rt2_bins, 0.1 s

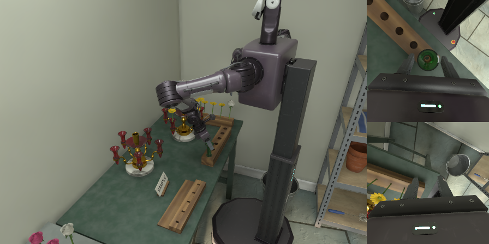R 374 -447 191, 0 0 -100, -78 -62 0, 44. L 267 123 131, -28 -31 -91, -76 66 0, 63. Base. Camera -299 1187 984, 49 -71 -51, -83 -56 -3

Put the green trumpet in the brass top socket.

0 128 128 128 128 128 128 153 128 128 128 128 128 128 156 128 128 128
